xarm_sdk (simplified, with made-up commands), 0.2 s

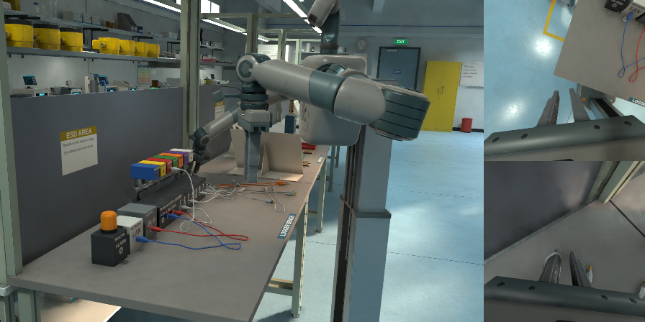R 581 -699 851, 25 -42 -88, -86 -51 0, 27. L 334 496 1149, 0 0 -100, 20 -98 0, 27. Base. Camera 392 1532 1405, -3 -98 -21, -100 3 4
right.set_servo_cartesian([580.9, -699.0, 851.1, 180.0, -28.9, -59.2])
right.set_gripper_position(178)
left.set_servo_cartesian([333.7, 495.8, 1149.3, -179.9, 0.0, 11.3])
left.set_gripper_position(177)
base.move(0.0, 0.0, 0.0)

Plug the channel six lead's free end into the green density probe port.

right.set_servo_cartesian([584.2, -702.1, 839.1, 179.9, -28.0, -59.2])
left.set_servo_cartesian([333.6, 495.9, 1149.2, -179.9, 0.0, 11.3])
base.move(0.0, -0.2, 0.0)
